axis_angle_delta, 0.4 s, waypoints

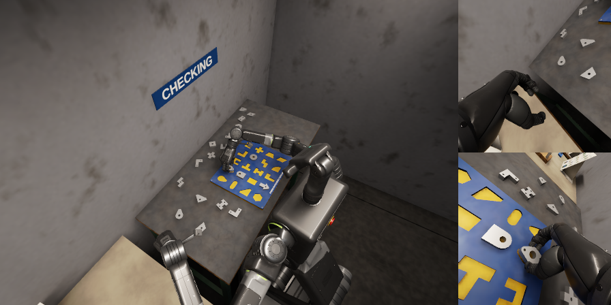R 511 -122 891, 0 0 -100, -15 99 0, 30, tips 15 23 124, 24 68 125, 6 68 126, -10 43 56, -22 42 51. L 332 420 1067, 0 0 -100, -98 18 0, 44, tips 15 -17 124, 24 -76 125, 7 -76 125, -10 -40 66, -21 -39 59. Base. Camera -86 518 2050, 44 -48 -76, -75 -66 -3

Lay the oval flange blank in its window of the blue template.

right position: -0.1 -0.1 -0.7; rotation: -0.11 0.82 -0.57 0.9; gripper: 1.6; thumb: 0.1 2.4 -0.7; index: -0.2 -1.2 -0.3; middle: 0.0 -1.3 -0.5; ring: 0.0 0.0 0.0; little: 0.0 0.0 0.0
left position: 0.0 0.0 0.0; rotation: 0.72 -0.69 -0.02 0.1; gripper: 4.3; thumb: 0.0 0.1 0.0; middle: 0.0 0.0 0.0; ring: 0.0 0.0 0.0; little: 0.0 0.0 0.0
